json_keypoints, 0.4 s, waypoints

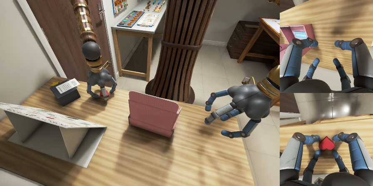R 686 -421 818, 0 0 -100, 77 63 0, 66, tips 0 -43 179, 44 0 179, 0 43 179, -43 0 179. L 808 158 955, 7 -36 -93, -57 75 -33, 82, tips 0 51 179, 51 0 178, 0 -51 178, -51 0 179. Base. Camera 1153 -66 1396, -66 -18 -73, -26 96 0
{"right": {"points": [686.1, -420.6, 938.1, 652.7, -448.0, 818.1, 719.7, -393.2, 818.1], "thumb": [0.0, -43.1, 179.0], "index": [43.8, 0.1, 178.6], "middle": [0.2, 43.0, 178.8], "ring": [-42.7, -0.3, 178.7]}, "left": {"points": [800.3, 201.6, 1066.6, 779.3, 196.7, 937.9, 837.4, 119.5, 972.1], "thumb": [0.0, 51.1, 178.8], "index": [51.2, 0.3, 178.5], "middle": [0.1, -51.0, 178.4], "ring": [-51.0, -0.4, 178.8]}, "base": [0.0, 0.0, 0.000]}

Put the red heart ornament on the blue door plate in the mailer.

{"right": {"points": [685.4, -420.8, 936.7, 658.1, -443.2, 816.6, 713.2, -397.3, 816.9], "thumb": [0.0, -35.1, 179.0], "index": [37.4, 0.1, 178.6], "middle": [0.2, 35.1, 178.8], "ring": [-34.7, -0.3, 178.7]}, "left": {"points": [800.2, 201.7, 1066.8, 779.3, 196.6, 938.2, 837.1, 119.9, 972.2], "thumb": [0.0, 50.4, 179.1], "index": [51.2, 0.5, 178.5], "middle": [-0.3, -50.8, 178.4], "ring": [-50.7, -0.6, 178.8]}, "base": [0.2, 0.1, 0.000]}
